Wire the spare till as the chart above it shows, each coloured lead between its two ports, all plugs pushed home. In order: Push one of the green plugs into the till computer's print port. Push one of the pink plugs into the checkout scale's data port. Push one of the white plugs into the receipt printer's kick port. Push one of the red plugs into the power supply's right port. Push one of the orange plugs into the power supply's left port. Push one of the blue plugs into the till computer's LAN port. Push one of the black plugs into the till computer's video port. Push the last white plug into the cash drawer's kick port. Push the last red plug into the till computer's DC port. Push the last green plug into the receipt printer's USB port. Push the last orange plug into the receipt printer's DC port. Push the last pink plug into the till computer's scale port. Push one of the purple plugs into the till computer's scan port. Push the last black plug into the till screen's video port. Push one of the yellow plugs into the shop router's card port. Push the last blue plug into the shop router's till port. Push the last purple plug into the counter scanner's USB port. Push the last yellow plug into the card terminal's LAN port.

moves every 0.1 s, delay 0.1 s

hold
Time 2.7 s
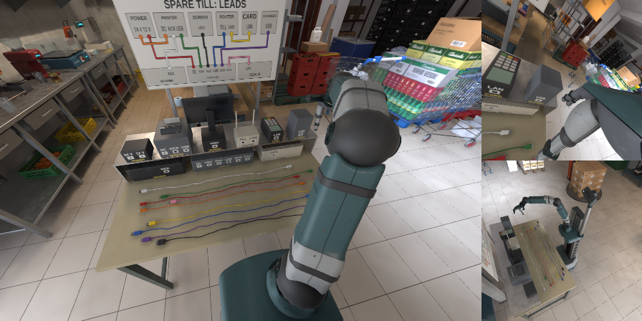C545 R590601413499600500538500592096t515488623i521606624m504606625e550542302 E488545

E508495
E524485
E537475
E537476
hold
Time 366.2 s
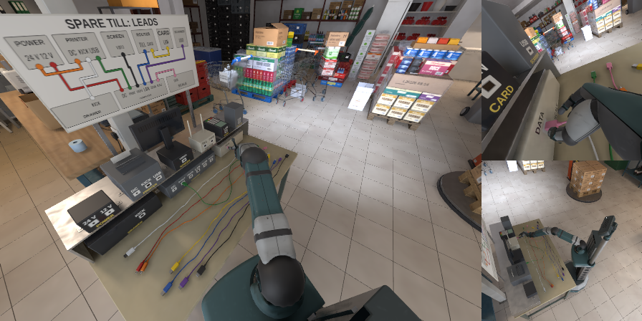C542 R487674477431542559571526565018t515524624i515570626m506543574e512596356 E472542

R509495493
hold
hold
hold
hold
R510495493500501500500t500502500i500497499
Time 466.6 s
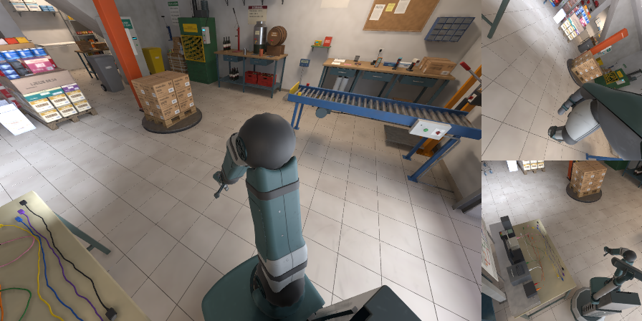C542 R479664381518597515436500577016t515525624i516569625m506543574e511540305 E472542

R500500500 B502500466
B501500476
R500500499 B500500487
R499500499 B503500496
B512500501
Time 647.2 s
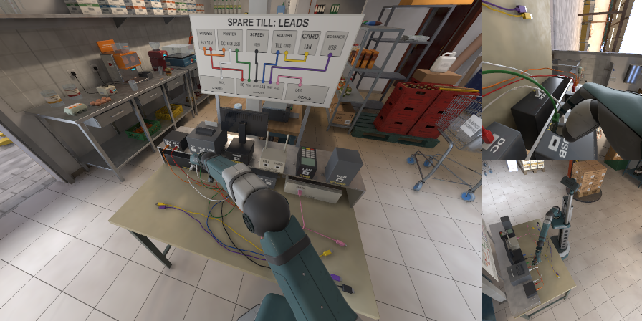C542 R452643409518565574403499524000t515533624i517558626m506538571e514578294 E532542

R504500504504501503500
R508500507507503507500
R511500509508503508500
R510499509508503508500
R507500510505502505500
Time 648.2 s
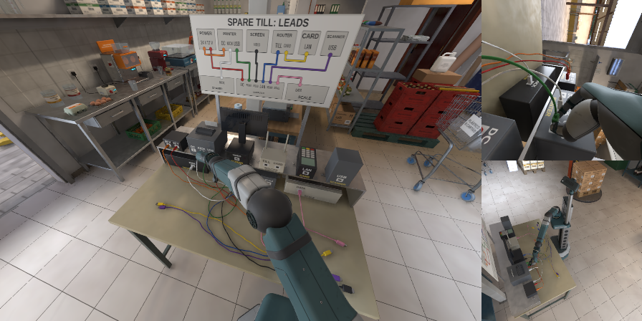C542 R457643417516557580406485529000t515533624i517558626m506538571e516580296 E532542

R501500504
R501500504
hold
hold
R501500502500500500500
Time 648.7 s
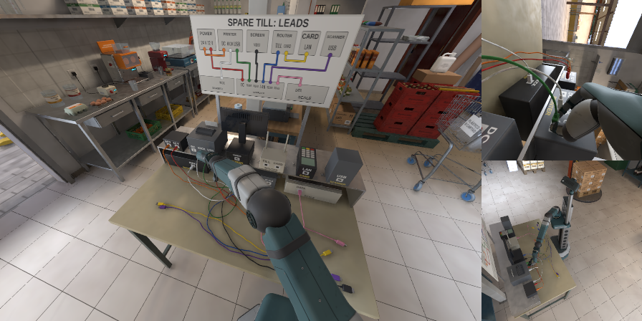C542 R457643418516557580406485529000t516533624i517558626m506538571e516582298 E532542

hold
hold
hold
R503501506501500500500
R505502509501500499500
R506502511501501499500
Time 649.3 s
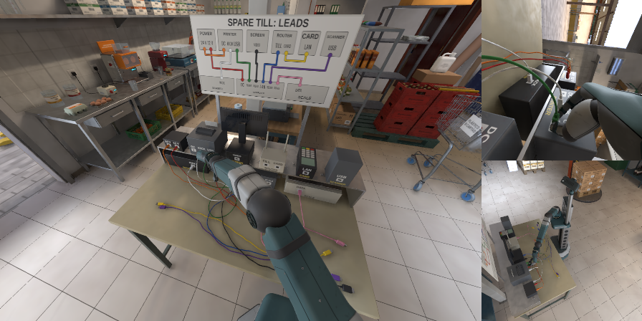C542 R457643419516557581406485529000t516533624i517558626m506538571e516582298 E532542

R507503513
R508503514
R508504511500501500500
R507501508
R506501509
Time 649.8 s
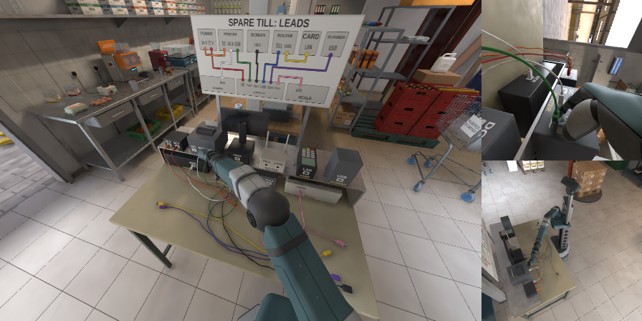C542 R459643422517556581406486530000t516534623i517559626m506538571e517585300 E532542

hold
R507502509
Rt502520492m500498504
R508502509500501500500
hold
Rm500499502
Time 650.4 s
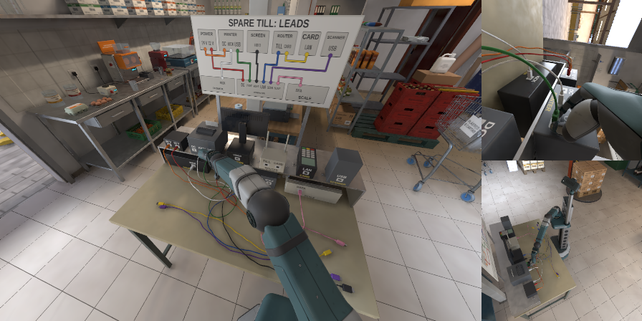C542 R459643422517556581406486530000t516534623i518559626m506536574e517585300 E532542

R507502508i502483493
R505501505
R502501502501500500500
R500501499
R500501498500500500500
R499500498
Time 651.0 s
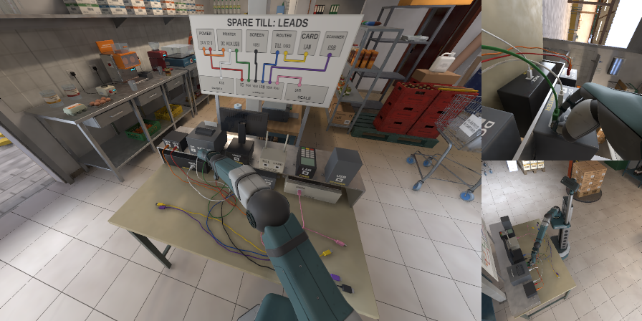C542 R458643421517556581406485529000t516535622i519561626m506535576e516584299 E532542

R499500498i500482493
R499500498500500499500t503518493
hold
Rt504518493
R499499498500500500500
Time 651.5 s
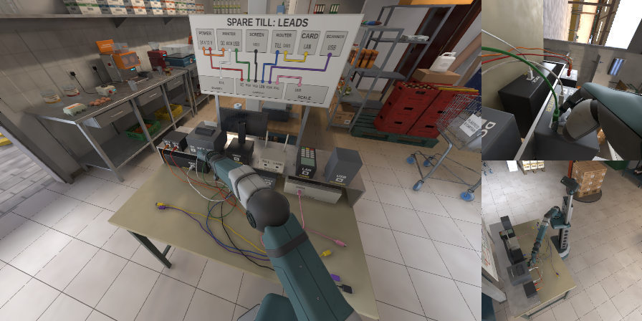C542 R458643420517556581405486529000t515535622i518561626m506535576e516584298 E532542

R499499498t503514495i501486495
R499499498t501505499i500495499
R500499499t500499500i500501500
Rt500497500i500503500
Rt500495500i500505500
Rt500491500i498509499m500504499
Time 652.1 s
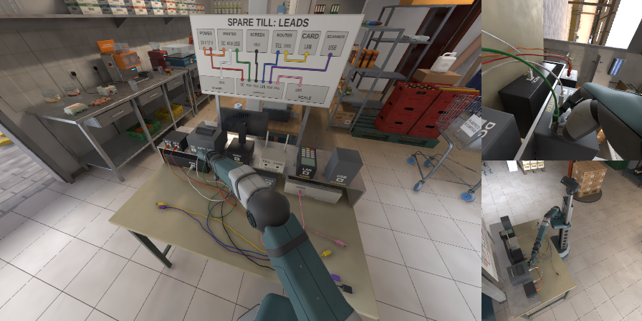C542 R458643421517556581405486529001t515533623i518563626m506535576e516584298 E532542

Rt501491501i498506499m500506499
Rt500495501i497503499m500506499
R500499499t500498501m500505500
R500497496i499500500m500502500
R500494492m500502500
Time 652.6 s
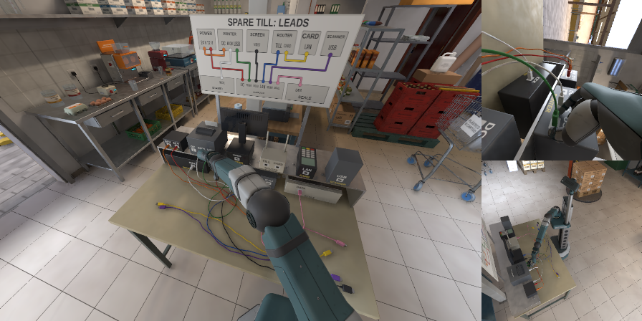C542 R458643420517556581405486529017t515524624i516570625m506541574e516584298 E532542

R499492489500499500500
R499489487
R499487484
R499485482499499501500
R499486483
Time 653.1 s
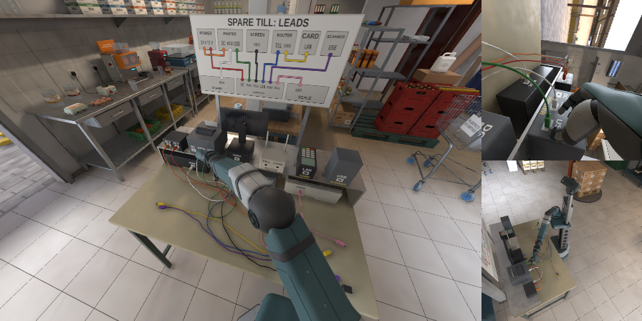C542 R457638414515556581405486528018t515524624i515570625m506543574e517576294 E532542

R500488487500499500500
R500493493
R500498497
hold
hold
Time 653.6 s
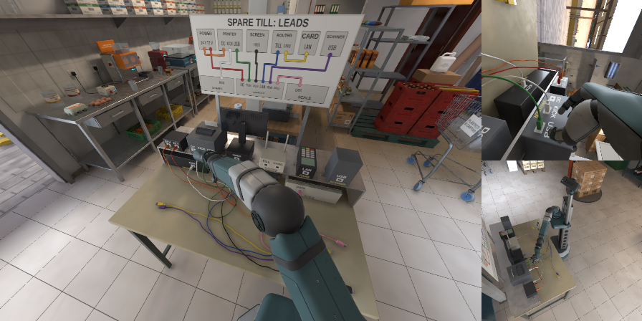C542 R457634409514556581405485527018t515524624i515570625m506543574e518570290 E532542

hold
R497498487500499500500t500503500i500498500
R493497472500497500500t501513497i501488497m500500498
R492495459499496501500t500504499i500496499m500501500
R497496453497497502500t501514496i501486496m500500498
R513499455494501505500t500499501i500501501m500500501
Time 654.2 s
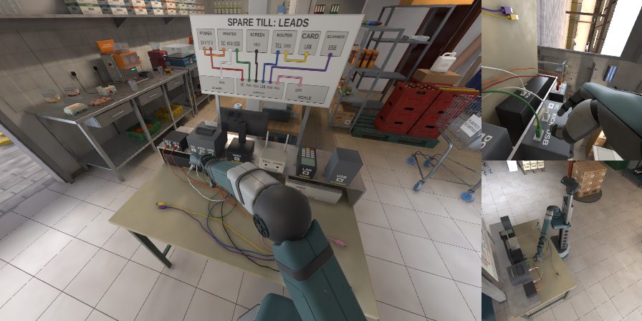C542 R454633398511557582404485523006t516532623i516563623m506543573e519563284 E532542

R529503460491505508500t501508498i501492498m500500498
R541505469489509510500t499491503i499509503m500500502
R547507476489511510500i499507502
R549508481489513510500
R551508483489514510500
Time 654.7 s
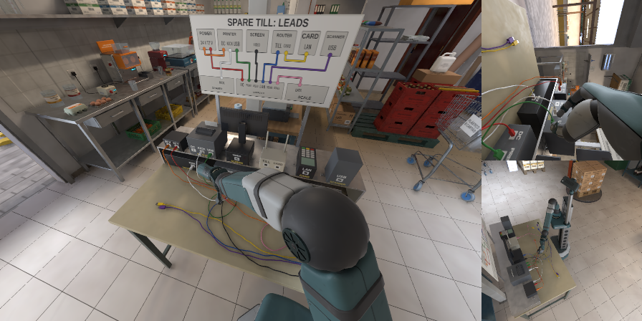C542 R469634378510569572410475536008t515531624i516564625m506543574e527549272 E532542

R552508483489514510500
R552508482490514510500
R552508483490515509500
R552508483491515509500
R552508483492516509500
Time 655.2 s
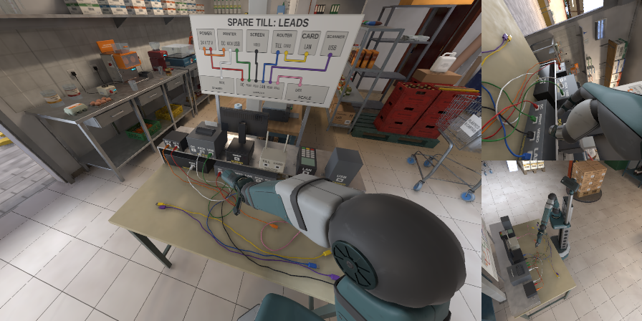C542 R494639368511583555427469561013t515527625i516567625m506543574e538542264 E532542

R552508483492516509500
R553508483492516509500
R553508483493517508500
R553508482493517508500
R552508482494517508500
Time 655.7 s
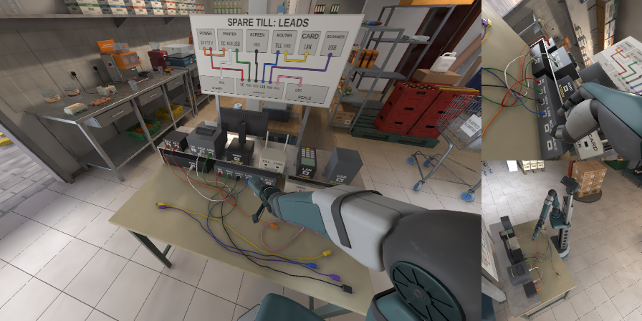C542 R520643357510591541453468582013t515527625i516567625m506543574e546538256 E532542

R552509482494517508500
R553509483495518507500
R553509483495518507500
R553508482495518506500
R553508483496518506500
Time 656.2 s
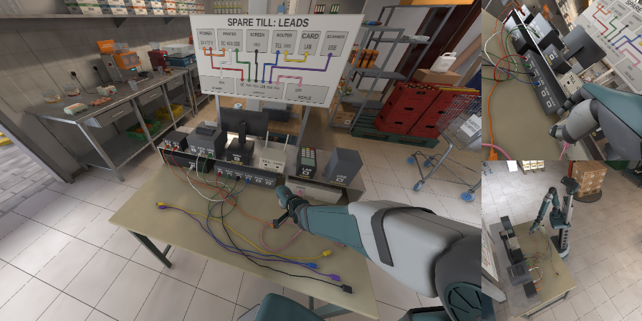C542 R545648347507595529486472595013t515527625i516567625m506543574e552536250 E532542

R553508484497519506500
R553508486497519506500
R553508487496519506500
R553509485497519505500
R553509482497519505500
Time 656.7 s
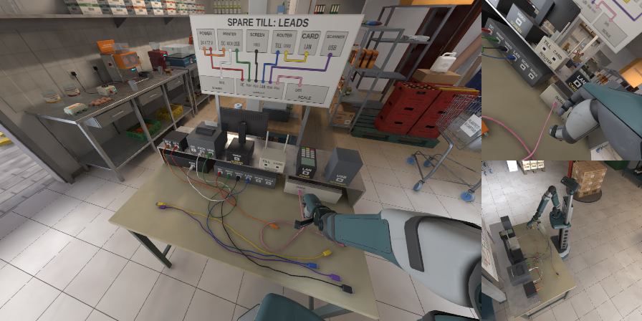C542 R570652338503598521521478595013t515527625i516567625m506543574e556536248 E532542

R553508480498519505500
R553507480498519505500
R552508478498519505500
R550509476498519505500
R550508475499519505500
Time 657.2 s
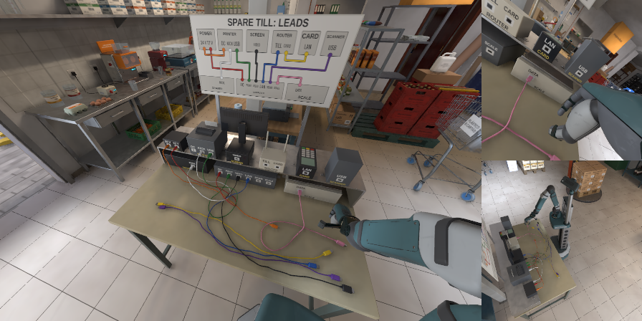C542 R595657328499598517553486584013t515527625i516567625m506543574e562536249 E532542

R550508476499519505500
R550508477499519506500
R550508478500519506500
R548507480500518505500
R544507481500516505500
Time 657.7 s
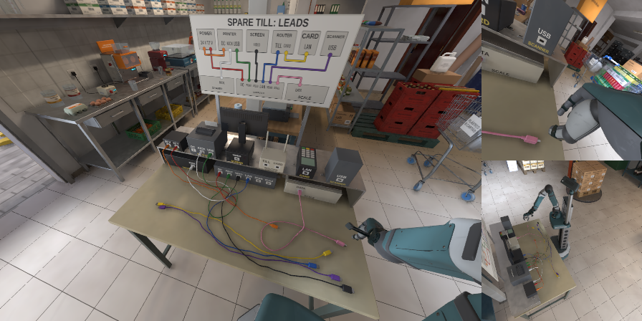C542 R619661317494598518579494561013t515527625i516567625m506543574e570538251 E532542

R538506483500514504500
R531505486501511503500
R519503491
R508501495500502500500
hold
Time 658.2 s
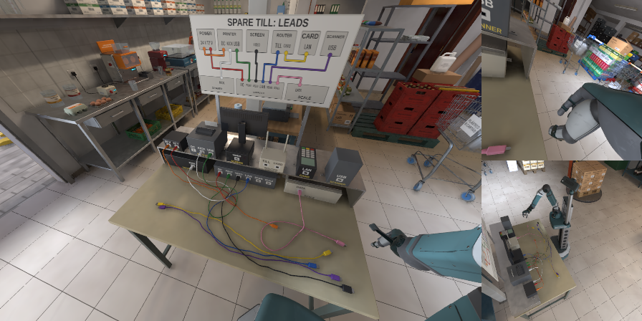C542 R635664311491598520590499543013t515527625i516567625m506543574e577541252 E532542

hold
hold
hold
B497500503
B488500512
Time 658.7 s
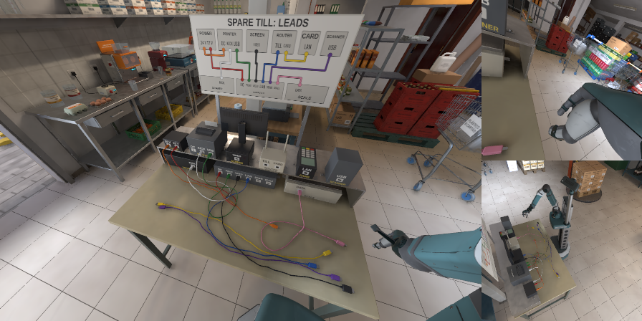C542 R635664310491598520591499542013t515527625i516567625m506543574e578540252 E532542

B474499525
B461499536
B450498544
R499499500 B443498552
B438497557
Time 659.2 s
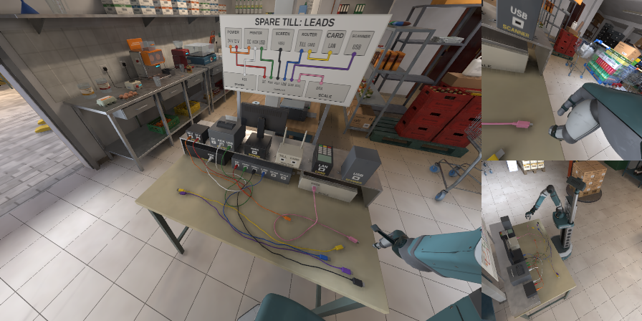C542 R635664310491598520591499542013t515527625i516567625m506543574e578540251 E532542

B438497559
B441497557
B446498551
B455499543
R501501500 B467499533
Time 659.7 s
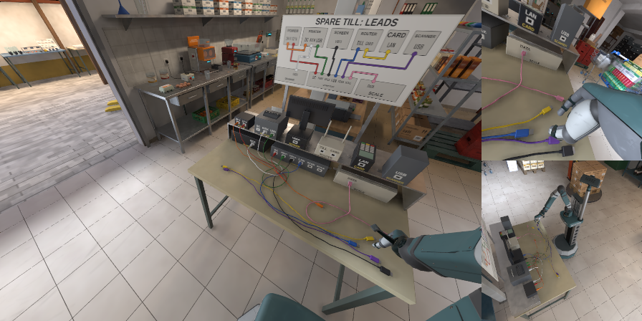C542 R635664310491598520591499542013t515527625i516567625m506543574e578540252 E532542

B481500520
B495500509
R502501501 B510500511
B524500524
R500501502 B538501538
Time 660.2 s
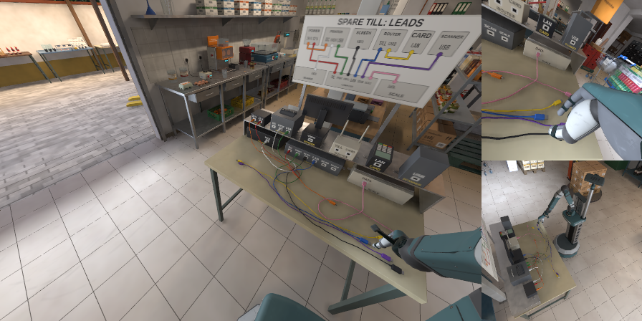C542 R636664310492598520591499542013t515527625i516567625m506543574e578541253 E532542

B548502550
B557503557
R500500501 B562504560
B563504560
B561504557
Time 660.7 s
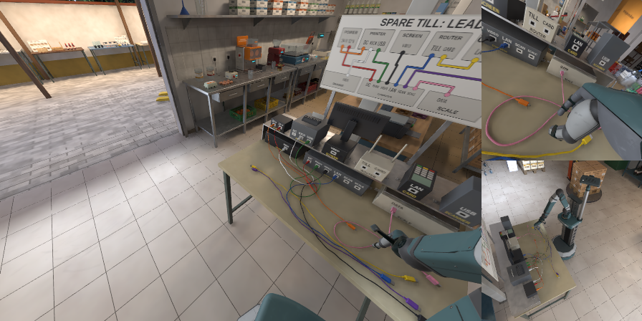C542 R635664310491598520591499542013t515527625i516567625m506543574e578541252 E532542

B556503552
B548502544
B537502534
B524501522
R499499498 B510501508
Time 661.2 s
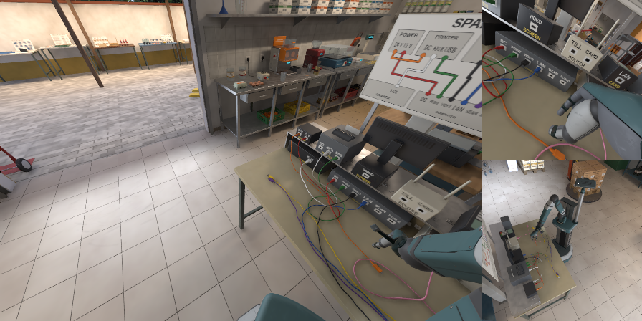C542 R635664310491598520591500542013t515527625i516567625m506543574e577541251 E532542

R500499498
R500499498
hold
hold
hold
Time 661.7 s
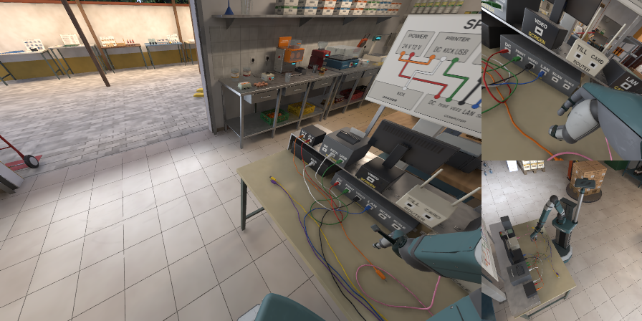C542 R635664310492598520591499542013t515527625i516567625m506543574e578541252 E532542

hold
R497512499501502502500t501506500i500496500
R493525499502504504500
R491533499502505504500t500505500i500495500
R491535498502505504500t500504499i500497499
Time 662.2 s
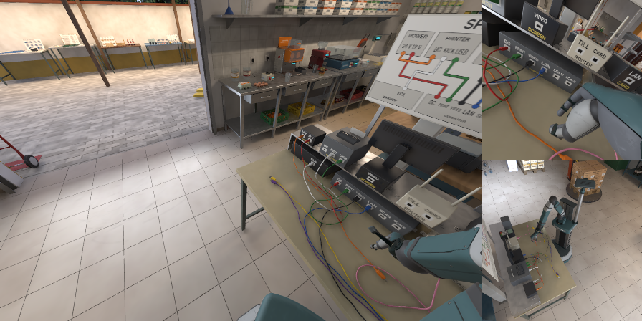C542 R634669310489597521592501540008t515531625i516564625m506543574e581542255 E532542

R493532498502504503500t500512497i501489497m500500498
R496526499501503502500t500504499i500496499m500500499
R498520500t501508498i501492498m500500497
R500515500t500494502i499505502m500500501
R500511500500500500500
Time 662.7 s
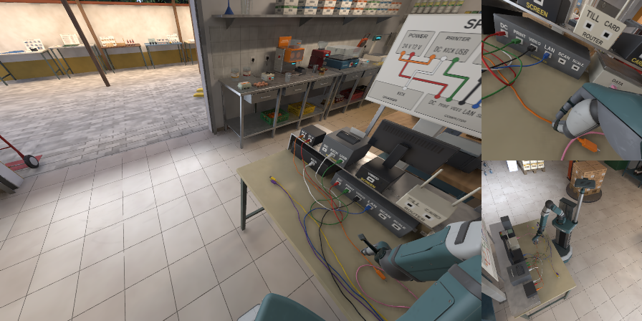C542 R631684309486596525594505534000t515539623i516556624m506543573e590550263 E532542

R500508499
R500505499
hold
hold
Rt500507500i500496501
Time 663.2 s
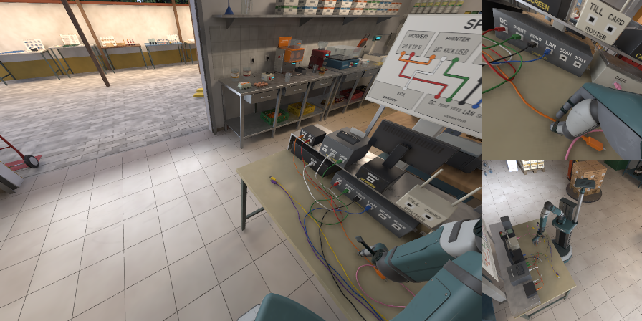C542 R631688310486596525594505534003t515534625i516559625m506543574e593553266 E532542

hold
Ri501495500
Rt500503499i501494499
Rt500506498i501492498m500500499
R499502500t500510497i501489497m500500497
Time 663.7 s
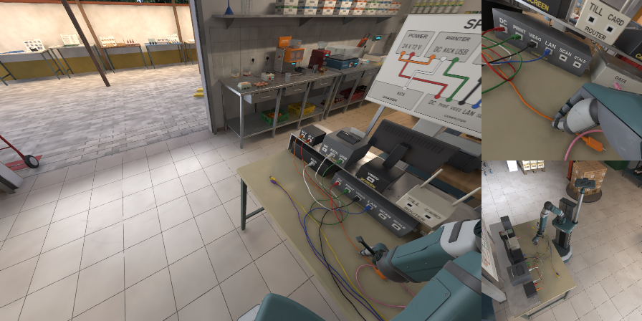C542 R631688309486596525594505534000t515540624i517554626m506543574e593553266 E532542

Rt501513495i502487494
Rt501512496i502488495m500500497
Rt501513495i502487495m500500497
Rm500500497
Ri502487495m500500497
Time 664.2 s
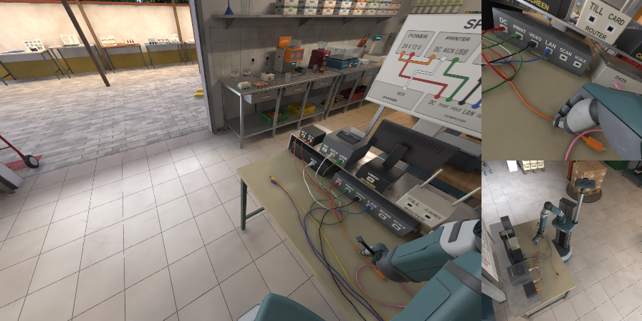C542 R631688310486596525594505534000t515542624i517552625m506543570e593553266 E532542

R499501501m500500497
R499501502m500500497
R497501506500499500500m500500497
R495500510500497500500m500500497
R493500513500496500500m500501498
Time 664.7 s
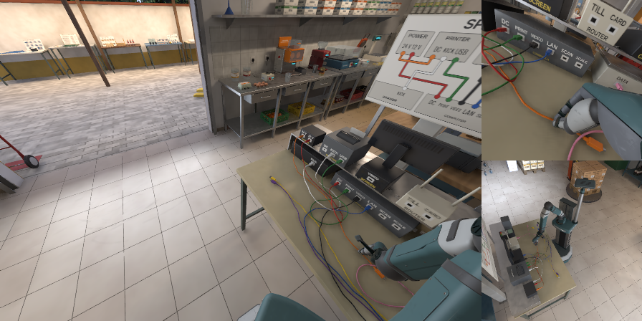C542 R630688311486596525593505535000t515542624i517552625m506544565e592553266 E532542

R492501517500496500500t501511497i502489496m500501498
R491500522500495500500t501507498i501493498m500501499
R488500527500494500500t501506498i501494498
R487501529500493500500m500500501
R487500529500493500500
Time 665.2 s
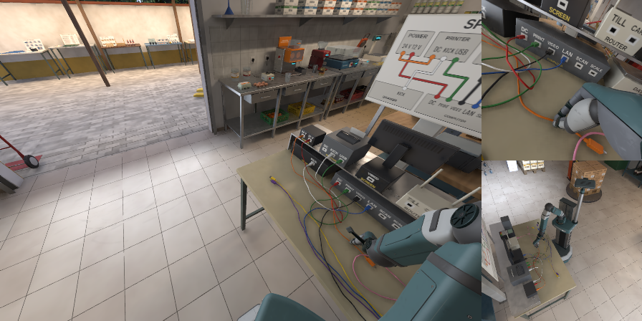C542 R626688322483596523590505544000t514542624i517551626m506545563e590554270 E532542

R488501526500494500500t502511498i501491497
R490501521500495500500t502513497i501491497
R493501514t503515496i502490496m500500499
R496501507t503516495i502488495
Rt503516495i502485495
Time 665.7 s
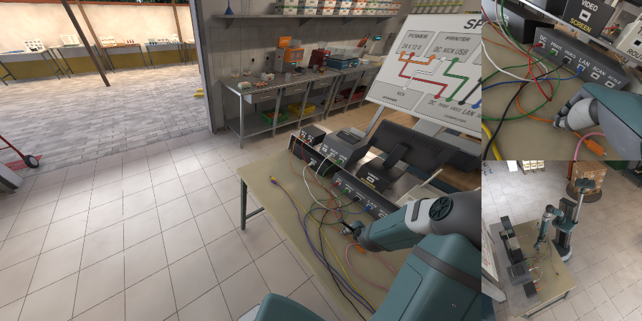C542 R621687332481596521585505552000t513542625i517552626m506545563e587555275 E532542

R499501501500500500500t503516495i503484494
hold
Rm500501500
hold
hold
Rt503516495
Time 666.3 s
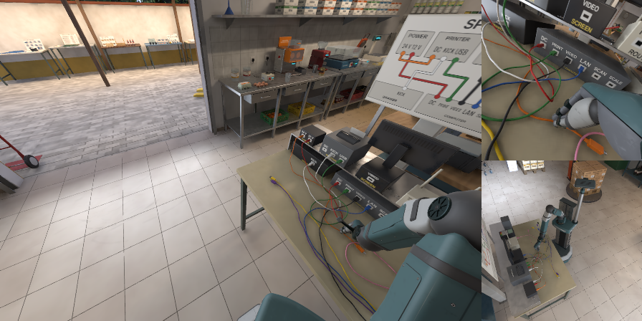C542 R621687333481596521585505552000t513544625i521549625m506545563e587556275 E532542

Ri498486494
Rt504517494i499485493
hold
Rt505515495
hold
Rt508512497i502490496m500499501
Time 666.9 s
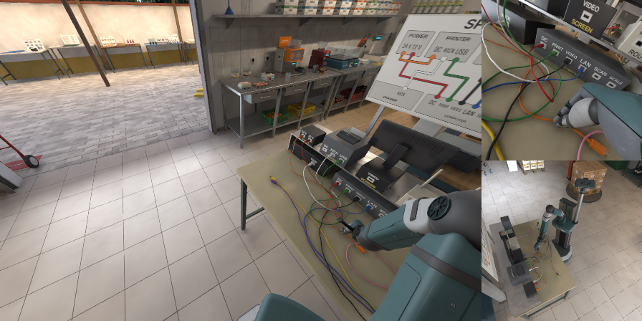C542 R621687333481596521585505552000t508547624i517546624m506546563e587556275 E532542

Rt508501499i500501499m500500502
Rt507486501i498514502m500498506
Rt507487501i498512501m500498507
Rt508484500i498513500m500499506
Rt506489500i498514501
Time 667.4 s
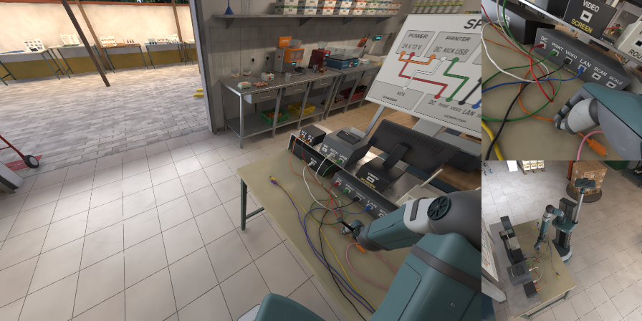C542 R621687333481596521585505552000t511539624i517552625m506544568e587556275 E532542

Rt501495500i497512501m500500502
Rt499499500i498510501m500500502
R500498500t498502500m500500502
R500493500t499502500
R501487499i500500501m500499501
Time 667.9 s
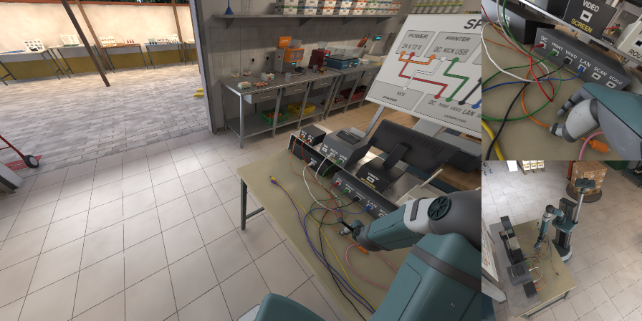C542 R621687332481596521585505552010t515530624i515566625m506544572e587555275 E532542

R502483498i500496500m500499501
R506480495499499498500i501495500
R514479489497497496500m500500501
R522479482494495493500
R529480476492493491500i500499500
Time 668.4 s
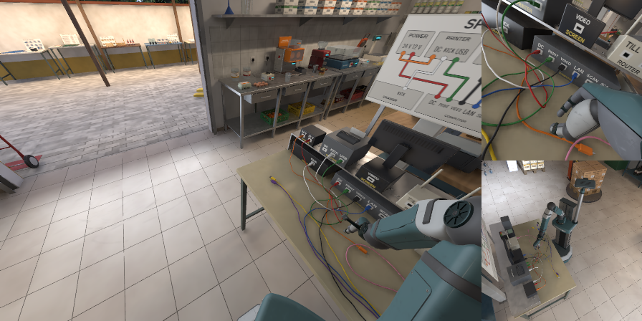C542 R624678330484597519585504553007t515531624i515564626m506544574e584550269 E532542

R534480473491492491500
R536481472491492491500
R533482473491493491500
R529485476492493493500
R524487480493495494500
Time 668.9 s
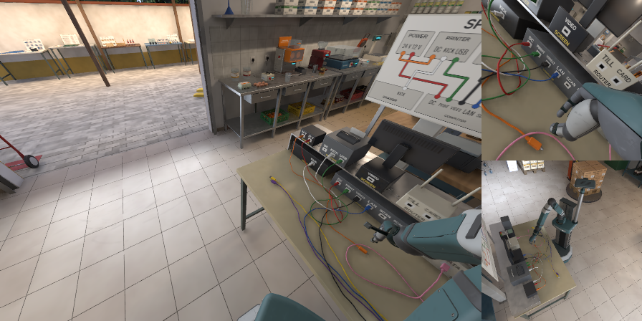C542 R640668316498600503577500564007t515531624i516563626m506544574e583545258 E532542

R520491484495496496500
R514494489496497497500
hold
R502499498
hold
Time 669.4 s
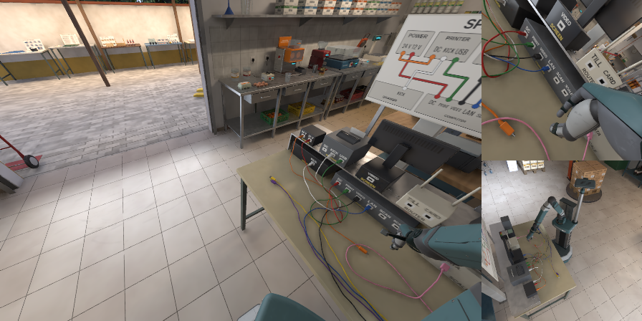C542 R649664309505600494572500569007t515531624i516563626m506544574e584543254 E532542

hold
R500500500
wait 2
R498512502499499500500t500503499i500496499
R495525504498497501500t501507498i501492498m500500498
R494534505497496501500t500502499i500497499m500499500
